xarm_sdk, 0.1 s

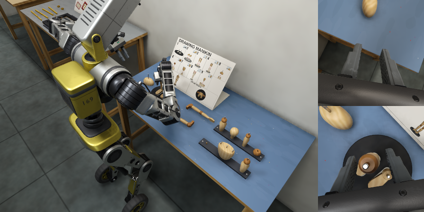R 450 63 86, 22 40 -89, 88 -47 1, 49. L 383 352 155, 16 -56 -82, -97 -26 -1, 31. Base. Camera -257 -738 979, 45 53 -72, 75 -66 -1
right.set_servo_cartesian([449.9, 63.1, 85.9, 179.6, -27.1, 62.3])
right.set_gripper_position(376)
left.set_servo_cartesian([382.9, 351.7, 155.0, -179.4, -35.3, -75.3])
left.set_gripper_position(242)
base.move(0.0, 0.0, 0.0)

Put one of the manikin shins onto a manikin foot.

right.set_servo_cartesian([449.8, 62.1, 86.9, 179.7, -27.1, 62.3])
left.set_servo_cartesian([382.7, 351.5, 155.0, -179.4, -35.3, -75.3])
base.move(-0.1, 0.0, 0.0)
